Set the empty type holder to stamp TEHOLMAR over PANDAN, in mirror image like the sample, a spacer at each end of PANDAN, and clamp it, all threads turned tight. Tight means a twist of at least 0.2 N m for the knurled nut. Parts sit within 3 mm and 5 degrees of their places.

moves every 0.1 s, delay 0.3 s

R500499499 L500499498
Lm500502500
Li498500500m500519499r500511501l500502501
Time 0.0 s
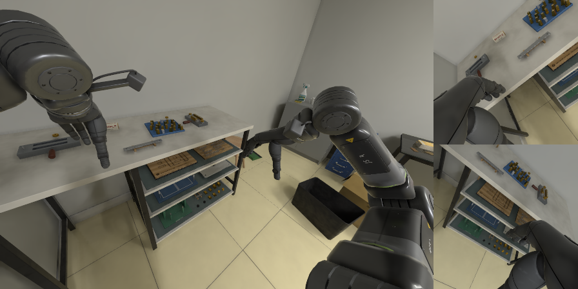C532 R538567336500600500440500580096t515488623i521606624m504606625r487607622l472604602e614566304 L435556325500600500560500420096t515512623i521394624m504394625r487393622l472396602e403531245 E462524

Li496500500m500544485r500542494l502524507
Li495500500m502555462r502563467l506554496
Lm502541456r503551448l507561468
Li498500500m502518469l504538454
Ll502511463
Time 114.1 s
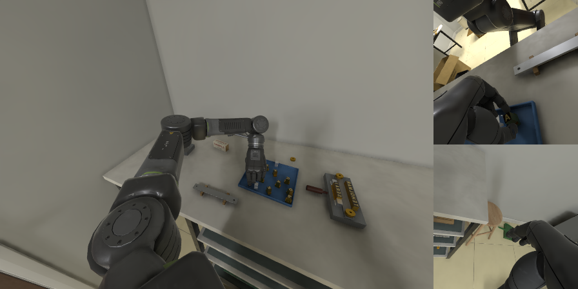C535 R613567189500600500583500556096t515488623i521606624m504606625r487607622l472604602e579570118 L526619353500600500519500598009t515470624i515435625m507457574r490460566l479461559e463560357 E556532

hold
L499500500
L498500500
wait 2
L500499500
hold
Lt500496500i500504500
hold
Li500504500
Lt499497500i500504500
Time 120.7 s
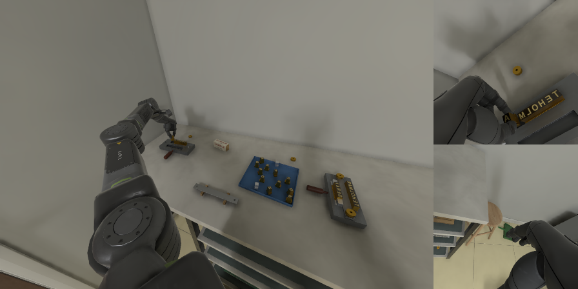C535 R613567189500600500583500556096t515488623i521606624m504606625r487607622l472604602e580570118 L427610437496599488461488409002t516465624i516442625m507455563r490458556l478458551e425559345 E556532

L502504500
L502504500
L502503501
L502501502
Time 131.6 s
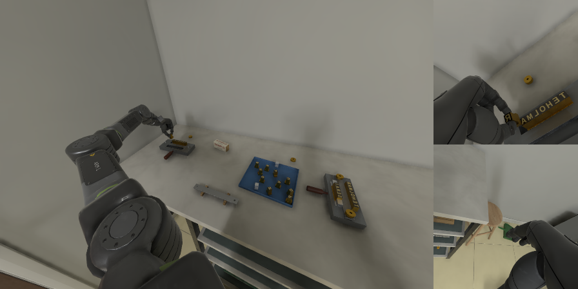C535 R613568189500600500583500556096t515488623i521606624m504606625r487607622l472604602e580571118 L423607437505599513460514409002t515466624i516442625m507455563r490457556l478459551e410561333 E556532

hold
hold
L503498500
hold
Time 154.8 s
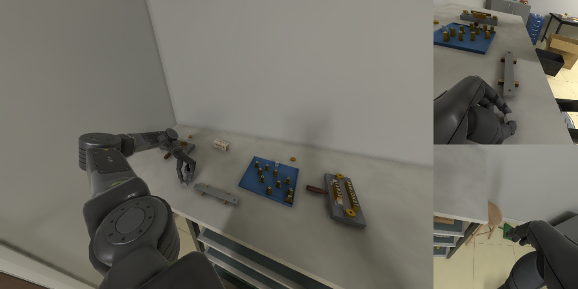C535 R613567189500600500583500556096t515488623i521606624m504606625r487607622l472604602e579570118 L457622359491570429401500513004t516467624i516440625m506455563r489457556l478458551e412560335 E556532

Lt500501500
Lt500502500i500498500
L501499500t500502500i499498500
Lt500505500i499495500m500500501r500500501l500500501
Lm500502504r500500503l501502503
Lm500501503r501503505l501502505
Li500498500m500501507r500502506l501502506
Lr500501503
Lm500500503r500500502
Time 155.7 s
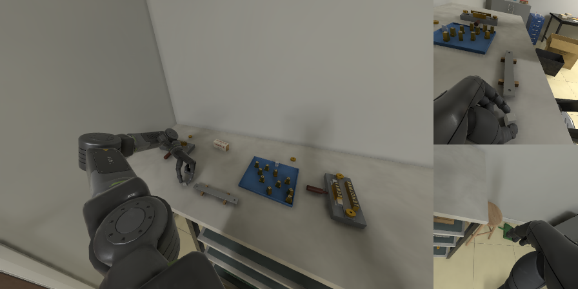C535 R613567189500600500583500556096t515488623i521606624m504606625r487607622l472604602e579570118 L457622359491570429401500513011t515472624i515435625m506456566r490458558l478459553e412560335 E556532

Lm500500502r500500502l500500502
Lm500500502
Lr500500502
Lm500500502r500500502
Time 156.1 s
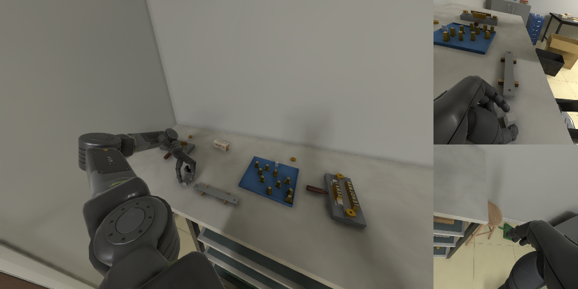C535 R613567189500600500583500556096t515488623i521606624m504606625r487607622l472604602e579570118 L457622359491570429401500513012t515472624i515433625m506457572r490460564l478460559e412560335 E556532

Lm500499502r500500502
Ll501501501
L501497500i500502500
L501493500t500495499i501506499m500500499r500500499l501500500
L501485500t499500500i500501500m500500501r500500501
L501477500502500500500t500494499i500505499m500500499r500500499l500500499
L501473499506500499500t500501501i499499501m500500501r500500501l500500501
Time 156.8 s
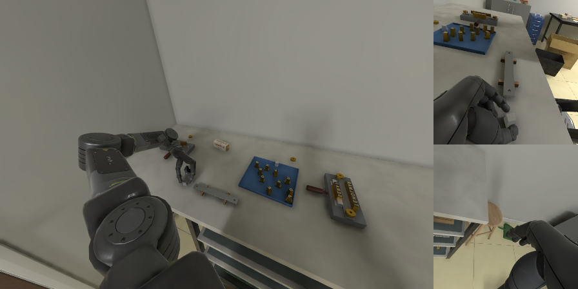C535 R613567189500600500583500556096t515488623i521606624m504606625r487607622l472604602e579570118 L457621359491570429401500513011t515472624i516436625m506456574r490460566l479461560e412560335 E556532

L501475498511500498500t500498500i500503500r500500499l500501500
L501482498516500498500t500502500i500498500r500500501l500500501
L501490497520500498500t500501500
L501495497522500497500
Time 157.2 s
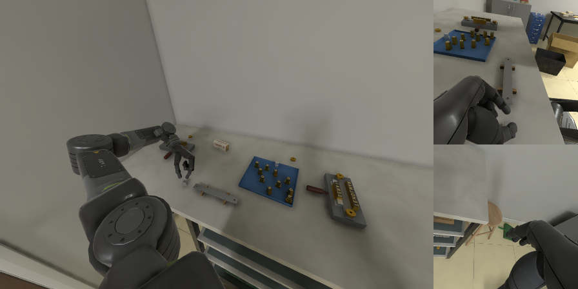C535 R613567189500600500583500556096t515488623i521606624m504606625r487607622l472604602e579570118 L457612359492575435401500513008t515469624i515437626m506456574r490460566l479461560e407559330 E556532

L501498496524500497500
L501498496525500497500l500500499
L500498496524500497500e482507467
L500498497522500497500
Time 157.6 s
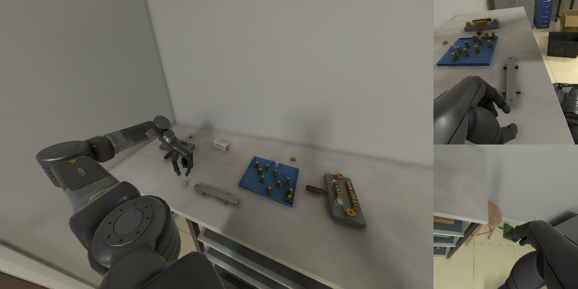C535 R613567189500600500583500556096t515488623i521606624m504606625r487607622l472604602e580570118 L457611359495591459401500513009t515470624i516436625m506456575r490460567l479461560e399559319 E556532

L501499497520500497500
L501499497516500498500
L501499498511500499500
hold
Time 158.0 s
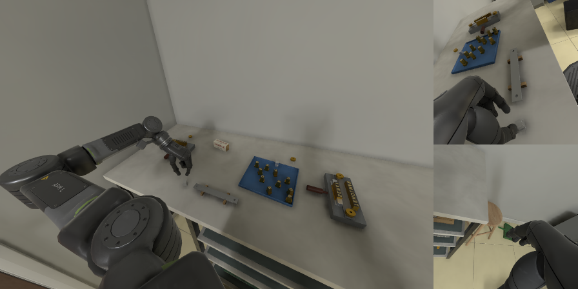C535 R613567189500600500583500556096t515488623i521606624m504606625r487607622l472604602e580570118 L457610359499599489401500513009t515471624i516436625m506456575r490460567l478461559e393561307 E556532

L501500501502500500500
L501500501
hold
hold
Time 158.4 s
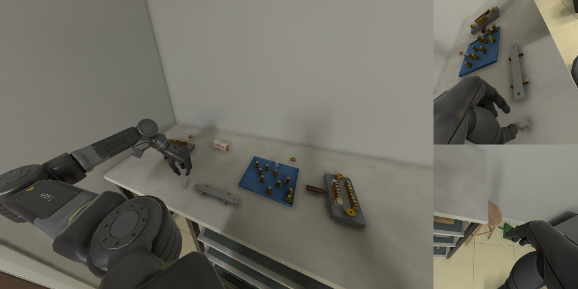C535 R613567189500600500583500556096t515488623i521606624m504606625r487607622l472604602e580570118 L457610359500600500401500513009t515471624i516436625m506456575r490460567l478461559e391562303 E556532

L501498500
L501498501
L501500502
L501503503
L501505503
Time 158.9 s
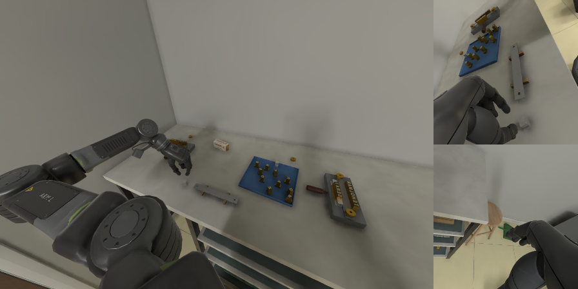C535 R613567189500600500583500556096t515488623i521606624m504606625r487607622l472604602e580570118 L457610359500600500401500513009t515471624i516436625m506456575r490460567l478461559e391562303 E556532

L501504502
L501502501
hold
L501500500
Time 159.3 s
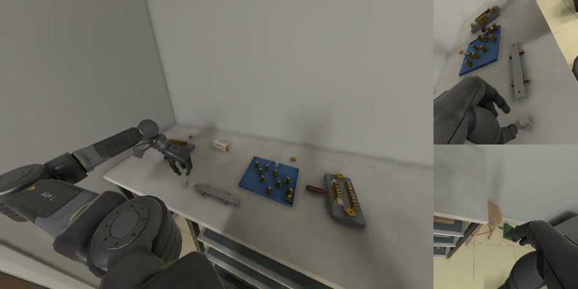C535 R613567189500600500583500556096t515488623i521606624m504606625r487607622l472604602e580570118 L457612360500600500401500513009t515471624i516436625m506456575r490460567l478461559e391562304 E556532

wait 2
L501497500
L501495500500501500500
hold
L501499501
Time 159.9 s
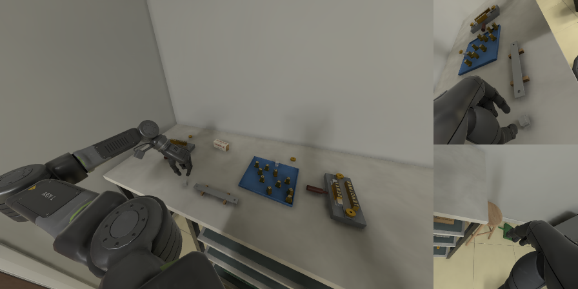C535 R613567189500600500583500556096t515488623i521606624m504606625r487607622l472604602e580570118 L457612360500600500401500513009t515471624i516436625m506456575r490460567l478461559e391562304 E556532

L501502501
L501503501
L501502500
hold
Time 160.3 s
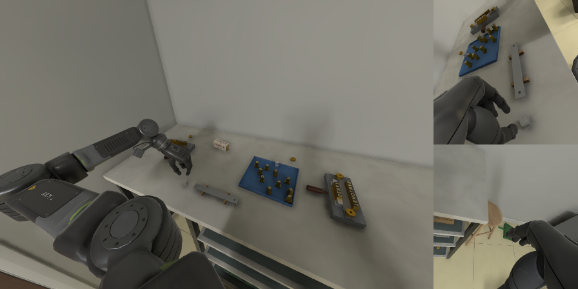C535 R613567189500600500583500556096t515488623i521606624m504606625r487607622l472604602e580570118 L457611360500600500401500514009t515471624i516436625m506456575r490460567l478461559e391562304 E556532

L501500500
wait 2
L501504499
L501509497500501500500
L500513495500502500500
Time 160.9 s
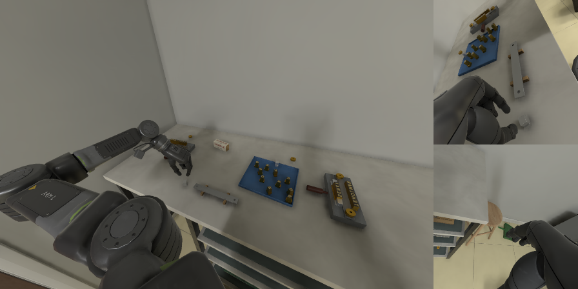C535 R613567189500600500583500556096t515488623i521606624m504606625r487607622l472604602e580570118 L457612360500600500401500513009t515471624i516436625m506456575r490460567l478461559e391562304 E556532

L500514496
L501514497501501500500
L501513499
L501510500
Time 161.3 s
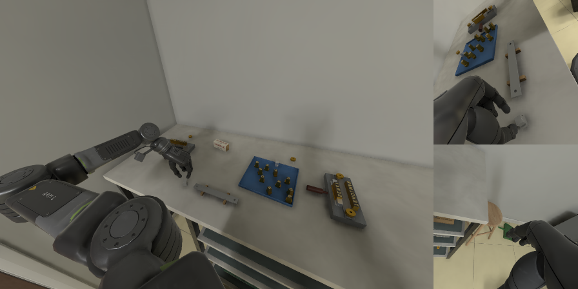C535 R613567189500600500583500556096t515488623i521606624m504606625r487607622l472604602e580570118 L457616359500600500401500515009t515471624i516436625m506456575r490460567l478461559e391563303 E556532

L500507501
L501503501
hold
hold
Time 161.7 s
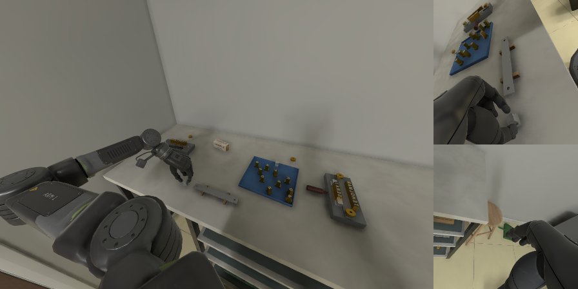C535 R613567189500600500583500556096t515488623i521606624m504606625r487607622l472604602e580570118 L457621358500600500401500516009t515471624i516436625m506456575r490460567l478461559e391564303 E556532

hold
Lt500496500i500503500
hold
Lt500496500i500504500
Lt500496500i500504500
Lt500496500i500504500
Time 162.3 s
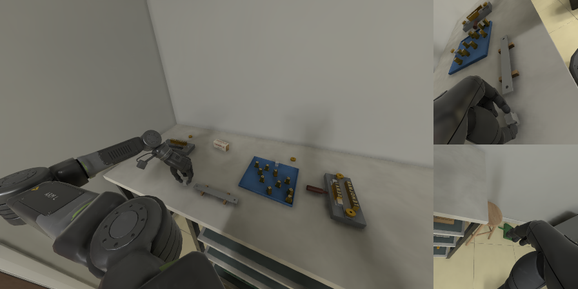C535 R613567189500600500583500556096t515488623i521606624m504606625r487607622l472604602e580570118 L457621358500600501401500516007t515469624i516438625m506456575r490460567l478461559e391564303 E556532

Lt500498499i500502499r500500499
Lt500493497i501507497m500500497r500500497l501500498
Lt501487495i502512495
L501497500i502512496m500500497r500500497l501499497
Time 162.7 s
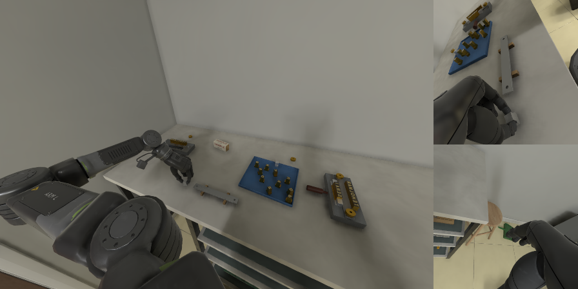C535 R613567189500600500583500556096t515488623i521606624m504606625r487607622l472604602e580570118 L457621358500600501401500516003t515466625i516440626m506456575r490460567l478461559e391564303 E556532

L501493500m500500497r500500497
L501484500m500500497r500500497l501500498
L501475501i502512496m500500497r500500497l500500498
L500470504499498500500m500500497r500500497l500500498e500499500
